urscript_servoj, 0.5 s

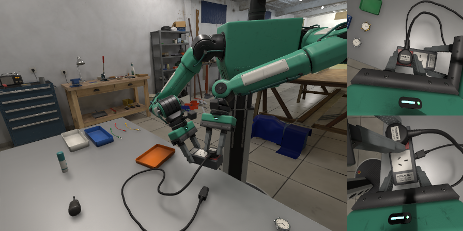R joints -16 37 11 127 61 -84 -36, 416 -330 111, 31 43 -85, 80 -60 -1, 55. L joints 90 -17 -112 89 -121 64 -99, 455 -272 157, 41 -24 -88, -60 -79 -7, 37. Torso joints 780. Camera 988 -386 481, -94 -3 -34, -1 100 -5
servoj([-0.2735, 0.6478, 0.1895, 2.2134, 1.0607, -1.4696, -0.6289]) # right
rq_move(128) # right
servoj([1.5695, -0.3048, -1.9608, 1.5594, -2.1126, 1.1239, -1.7206]) # left
rq_move(170) # left
set_torso([0.780])

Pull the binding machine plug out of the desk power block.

servoj([-0.2676, 0.6512, 0.1711, 2.2084, 1.0373, -1.4798, -0.6191]) # right
rq_move(151) # right
servoj([1.5387, -0.2878, -1.9369, 1.5810, -2.1720, 1.1562, -1.7109]) # left
rq_move(255) # left
set_torso([0.781])
